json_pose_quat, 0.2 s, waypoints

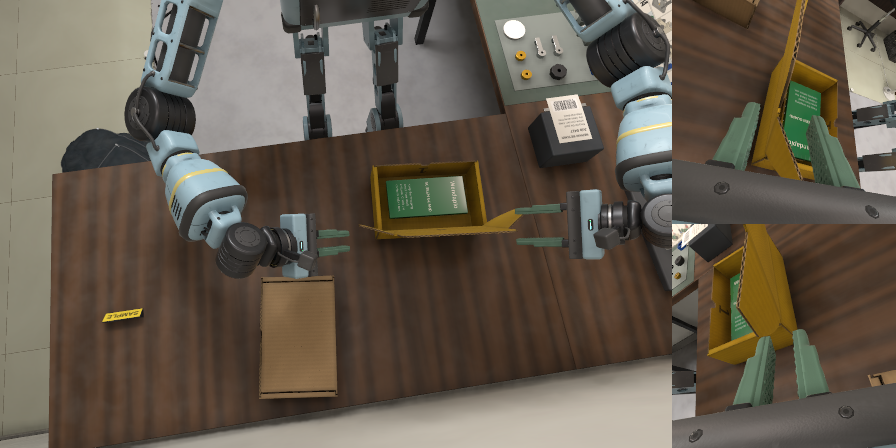R 554 -122 161, -8 83 -56, 95 -11 -29, 18. L 593 198 228, -24 -79 -56, -96 9 28, 43. Base. Camera 747 -172 1008, -26 5 -96, 16 99 1
{"right": {"position": [0.554, -0.122, 0.161], "rotation": [0.399, -0.701, -0.535, -0.249], "gripper": 0.018}, "left": {"position": [0.593, 0.198, 0.228], "rotation": [0.418, 0.640, -0.609, 0.210], "gripper": 0.043}, "base": [0.000, 0.000, 0.000]}

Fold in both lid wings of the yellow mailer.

{"right": {"position": [0.558, -0.116, 0.160]}, "left": {"position": [0.587, 0.177, 0.212]}}
